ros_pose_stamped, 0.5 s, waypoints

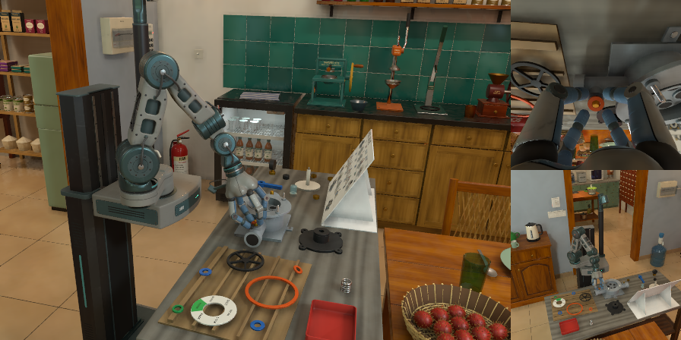R 421 8 88, 41 4 -91, 58 76 29, 40, tips 0 -30 158, 30 0 158, 0 30 158, -30 0 157. Base. Camera 816 -1187 705, -30 89 -34, 94 33 3
pose: {position: {x: 0.4210, y: 0.0077, z: 0.0880}, orientation: {x: 0.333, y: 0.919, z: 0.089, w: 0.190}}
gripper: {position: 0.0403}
thumb: {thumb_x: 0.0000, thumb_y: -0.0296, thumb_z: 0.1577}
index: {index_x: 0.0299, index_y: 0.0000, index_z: 0.1576}
middle: {middle_x: 0.0000, middle_y: 0.0297, middle_z: 0.1576}
ring: {ring_x: -0.0299, ring_y: 0.0000, ring_z: 0.1571}
base: {forward: 0.0000, left: 0.0000, turn_left: 0.000}

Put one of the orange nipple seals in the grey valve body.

pose: {position: {x: 0.4221, y: 0.0083, z: 0.0871}, orientation: {x: 0.333, y: 0.919, z: 0.089, w: 0.189}}
gripper: {position: 0.0274}
thumb: {thumb_x: 0.0000, thumb_y: -0.0216, thumb_z: 0.1578}
index: {index_x: 0.0226, index_y: 0.0000, index_z: 0.1577}
middle: {middle_x: 0.0000, middle_y: 0.0229, middle_z: 0.1576}
ring: {ring_x: -0.0234, ring_y: 0.0000, ring_z: 0.1575}
